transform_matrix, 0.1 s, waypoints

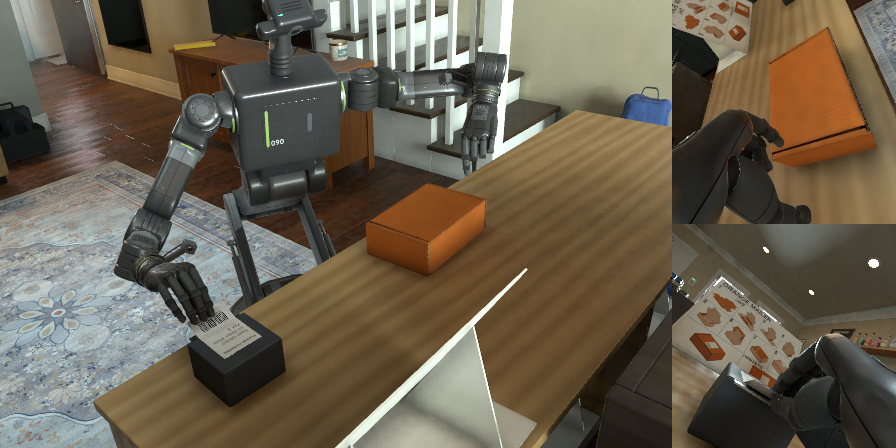R 721 -342 92, 76 33 -56, 51 23 83, 0, tips 15 41 124, 20 51 125, 4 52 125, -12 50 122, -28 49 109. L 465 340 143, -4 4 -100, -73 68 5, 48, tips 15 -3 124, 15 -90 126, 6 -43 75, -10 -40 66, -22 -39 60. Base. Camera 1626 -391 728, -83 28 -48, 34 94 -6
right matrix: -0.399 0.511 0.761 0.721 0.917 0.229 0.327 -0.342 -0.007 0.828 -0.560 0.092; gripper: 0.000; thumb: 0.015 0.041 0.124; index: 0.020 0.051 0.125; middle: 0.004 0.052 0.125; ring: -0.012 0.050 0.122; little: -0.028 0.049 0.109
left matrix: -0.679 -0.733 -0.040 0.465 -0.734 0.678 0.036 0.340 0.000 0.054 -0.999 0.143; gripper: 0.048; thumb: 0.015 -0.003 0.124; index: 0.015 -0.090 0.126; middle: 0.006 -0.043 0.075; ring: -0.010 -0.040 0.066; little: -0.022 -0.039 0.060
base: 0.000 0.000 0.000

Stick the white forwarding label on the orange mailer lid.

right matrix: -0.398 0.514 0.760 0.728 0.917 0.224 0.329 -0.339 -0.002 0.828 -0.561 0.121; thumb: 0.017 0.061 0.115; index: 0.020 0.042 0.121; middle: 0.004 0.047 0.123; ring: -0.012 0.045 0.121; little: -0.027 0.049 0.109
left matrix: -0.679 -0.733 -0.039 0.464 -0.734 0.678 0.036 0.340 0.000 0.053 -0.999 0.143; gripper: 0.047; index: 0.015 -0.089 0.126; middle: 0.006 -0.043 0.074; ring: -0.010 -0.040 0.065; little: -0.021 -0.040 0.058
